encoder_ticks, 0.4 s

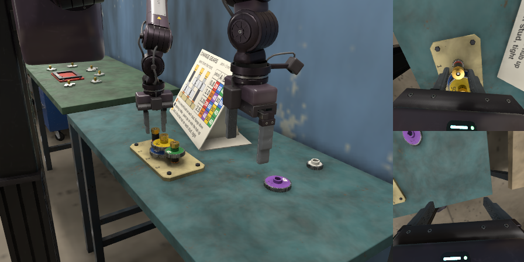R joints 9 112 -25 122 -66 10 117, 331 -438 1090, 0 0 -100, 0 -100 0, 110. L joints 97 11 -132 120 -51 -13 -84, 290 61 942, 0 1 -100, 100 -9 0, 41. Torso joints 881. Base. Camera 15 -965 1362, 35 86 -38, 93 -38 0
2150,3320,1759,3432,1302,2165,3383,110,3155,2176,544,3415,1472,1903,1097,41,881,0,0,2048

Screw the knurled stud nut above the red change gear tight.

2151,3320,1757,3432,1303,2166,3383,110,3156,2176,545,3419,1471,1902,1100,41,881,0,0,2048
